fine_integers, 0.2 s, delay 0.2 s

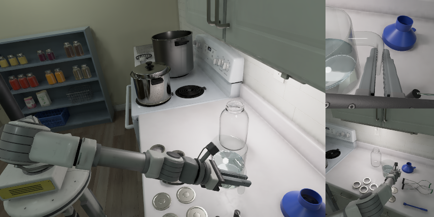R 725 -291 97, 88 -1 -47, 0 -100 2, 10. Camera 488 -666 613, 6 86 -51, 98 -14 -12
72524,-29102,9696,26771,156,16066,996

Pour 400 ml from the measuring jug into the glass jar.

76199,-27430,16840,26273,687,15820,0
